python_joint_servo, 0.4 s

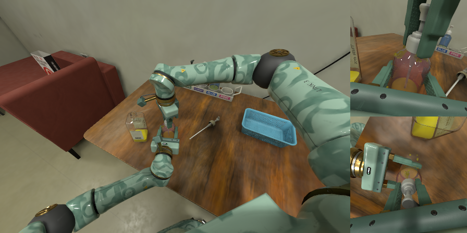R joints 99 29 -99 97 -121 97 123, 503 -116 135, 0 -1 -100, 100 10 0, 30. L joints 47 7 -88 88 -28 -67 -71, 512 -121 73, 89 -43 -14, -43 -90 -1, 61. Torso joints 273. Base. Head -20 48. Camera 167 -27 556, 63 -23 -74, -34 -94 0
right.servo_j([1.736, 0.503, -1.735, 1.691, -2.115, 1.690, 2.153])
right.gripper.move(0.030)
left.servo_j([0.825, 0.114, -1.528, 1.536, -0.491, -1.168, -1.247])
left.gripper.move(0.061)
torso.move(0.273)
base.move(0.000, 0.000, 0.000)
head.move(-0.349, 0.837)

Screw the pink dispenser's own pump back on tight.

right.servo_j([1.737, 0.506, -1.735, 1.691, -2.114, 1.691, 2.150])
right.gripper.move(0.058)
left.servo_j([0.825, 0.114, -1.528, 1.534, -0.491, -1.166, -1.246])
left.gripper.move(0.100)
head.move(-0.347, 0.837)
